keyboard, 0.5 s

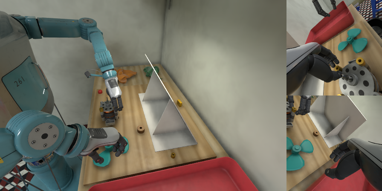R -99 381 221, 0 100 0, 82 0 57, 32, tips 15 23 124, 24 70 125, 6 70 126. L -128 435 495, 0 100 0, -55 0 84, 21, tips 15 -30 124, 23 -66 125, 6 -65 125. Base. Camera 547, 0 60 80, 100 -1 0

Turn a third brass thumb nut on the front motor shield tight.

L> q13 thumb -1 4 0 index 0 1 0 middle 0 0 1
